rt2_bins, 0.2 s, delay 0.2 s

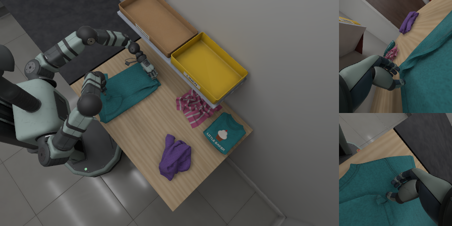R 313 123 863, 9 -37 -93, -26 89 -38, 23, tips 12 22 104, 18 57 105, 3 57 105, -11 58 102. L 623 136 861, 17 -30 -94, -39 85 -34, 23, tips 12 -21 105, 18 -58 105, 3 -57 105, -10 -58 102. Base. Camera 464 -465 1963, 16 29 -95, 94 -34 6

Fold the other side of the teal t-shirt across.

0 125 137 142 142 132 124 143 128 128 128 128 128 128 128 128 128 128 128 128 121 140 139 141 134 131 141 128 128 128 128 128 128 128 128 128 128 128 128 128 128 128
